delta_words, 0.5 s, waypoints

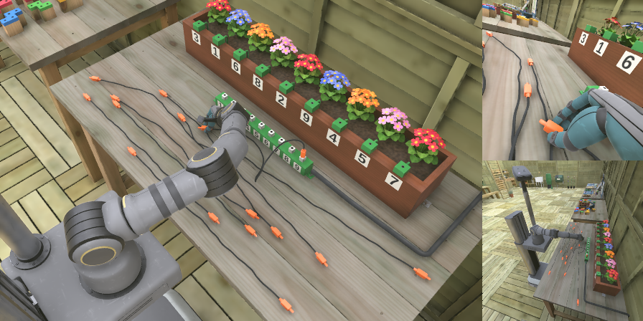R -104 1019 913, -44 90 2, 3 -1 100, 12, tips 13 26 105, 18 50 106, 3 51 105. Base. Camera 1035, 0 79 61, 100 0 0

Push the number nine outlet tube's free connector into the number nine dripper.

R down 2 near 1 tipaway 0 close 12t502515495i500490496m500497498 B500500500
